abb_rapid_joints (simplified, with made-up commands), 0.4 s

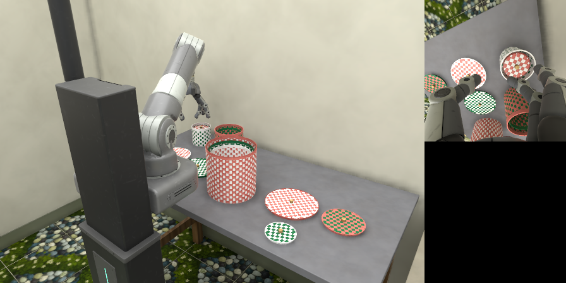R joints -20 56 30 60 -49 84 47, 633 411 171, -3 0 -100, 92 -40 -2, 55, tips 0 -42 175, 30 89 178, 0 36 178, -30 89 178. Torso joints 774. Base. Camera -487 -698 718, 69 60 -41, 64 -77 -3
MoveAbsJ [-20.4,55.9,30.2,60.0,-49.3,84.3,47.0], v10, fine, tool0;
g_MoveTo 55.3;
Set_thumb [0.0,-42.2,175.5];
Set_index [30.3,88.8,177.9];
Set_middle [0.0,36.3,177.9];
Set_ring [-30.3,88.6,178.3];
Set_torso [773.7];
Set_base [0.0,0.0,0.0];

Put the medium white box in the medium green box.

MoveAbsJ [-21.4,58.2,29.7,59.1,-49.1,81.8,48.5], v80, fine, tool0;
g_MoveTo 55.7;
Set_thumb [0.0,-42.4,176.4];
Set_index [30.3,88.2,177.6];
Set_middle [0.0,36.4,177.8];
